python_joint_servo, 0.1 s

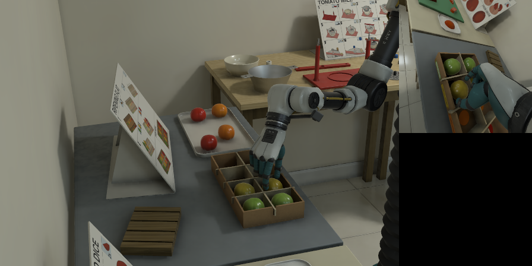R joints 22 7 86 17 -72 -16, 558 -247 53, 0 0 -100, 96 27 0, 35, tips 15 12 124, 15 80 125, 6 43 74, -10 40 66, -21 39 59. Torso joints 419. Base. Camera 1482 531 749, -60 -69 -42, -74 67 -5
arm.servo_j([0.381, 0.118, 1.499, 0.289, -1.252, -0.284])
arm.gripper.move(0.035)
arm.move_thumb(0.015, 0.012, 0.124)
arm.move_index(0.015, 0.080, 0.125)
arm.move_middle(0.006, 0.043, 0.074)
arm.move_ring(-0.010, 0.040, 0.066)
arm.move_little(-0.021, 0.039, 0.059)
torso.move(0.419)
base.move(0.000, 0.000, 0.000)

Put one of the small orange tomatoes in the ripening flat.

arm.servo_j([0.383, 0.136, 1.568, 0.292, -1.318, -0.246])
arm.move_thumb(0.015, 0.013, 0.124)
arm.move_index(0.015, 0.081, 0.125)
arm.move_middle(0.006, 0.044, 0.074)
arm.move_ring(-0.010, 0.040, 0.065)
arm.move_little(-0.021, 0.039, 0.058)
